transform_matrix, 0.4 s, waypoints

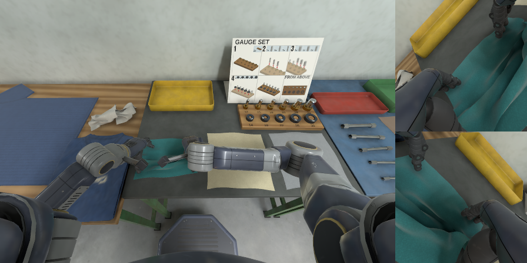R 386 35 16, -1 0 -100, 97 24 -1, 96, tips 15 -12 123, 21 105 125, 4 107 125, -13 107 122, -28 104 102. L 379 214 15, 0 -1 -100, -97 25 0, 96, tips 15 12 123, 21 -104 125, 4 -106 125, -13 -107 122, -28 -104 102. Base. Head 0 54. Camera 105 1 583, 58 0 -81, 0 -100 0
right matrix: -0.243 0.970 -0.012 0.386 0.970 0.243 0.000 0.035 0.003 -0.012 -1.000 0.016; gripper: 0.096; thumb: 0.015 -0.012 0.123; index: 0.021 0.105 0.125; middle: 0.004 0.107 0.125; ring: -0.013 0.107 0.122; little: -0.028 0.104 0.102
left matrix: -0.248 -0.969 -0.004 0.379 -0.969 0.248 -0.011 0.214 0.011 0.001 -1.000 0.015; gripper: 0.096; thumb: 0.015 0.012 0.123; index: 0.021 -0.104 0.125; middle: 0.004 -0.106 0.125; ring: -0.013 -0.107 0.122; little: -0.028 -0.104 0.102
base: 0.000 0.000 0.000
head: 0.001 0.950

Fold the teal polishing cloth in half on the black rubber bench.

right matrix: -0.234 0.963 -0.130 0.390 0.972 0.236 0.001 0.032 0.032 -0.126 -0.991 0.022; thumb: 0.015 -0.013 0.123; index: 0.021 0.106 0.124; middle: 0.004 0.107 0.126; ring: -0.013 0.107 0.121; little: -0.028 0.103 0.103
left matrix: -0.232 -0.963 -0.138 0.386 -0.972 0.234 0.002 0.217 0.030 0.134 -0.990 0.022; thumb: 0.015 0.013 0.123; index: 0.021 -0.106 0.125; middle: 0.004 -0.107 0.126; little: -0.028 -0.104 0.103
